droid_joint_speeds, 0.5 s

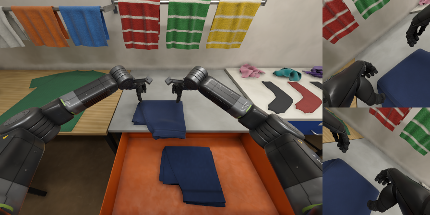R joints 74 26 -62 84 44 -71 45, 635 -83 291, 7 10 -99, 98 15 9, 60, tips 15 10 125, 21 85 125, 4 86 125, -13 87 122, -27 88 110. L joints 80 31 -72 84 49 -65 48, 640 107 292, 8 -10 -99, -99 13 -9, 62, tips 15 -9 124, 21 -86 125, 4 -86 125, -12 -87 121, -27 -89 109. Torso joints 252. Base. Head 0 40. Camera 116 0 713, 71 0 -70, 0 -100 0

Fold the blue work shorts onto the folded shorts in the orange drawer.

[0.08, -0.32, -0.07, -0.86, 0.16, 0.18, -0.34, 0.34, 0.000, 0.000, 0.000, 0.000, 0.000, 0.000, 0.000, 0.000, 0.000, 0.000, 0.000, 0.000, 0.000, 0.000, 0.000, 0.02, -0.43, -0.07, -0.87, 0.21, 0.14, -0.37, 0.34, 0.000, 0.000, 0.000, 0.000, 0.000, 0.000, 0.000, 0.000, 0.000, 0.000, 0.000, 0.000, 0.000, 0.000, 0.000, 0.000, 0.000, 0.000, 0.000, 0.00, 0.00]
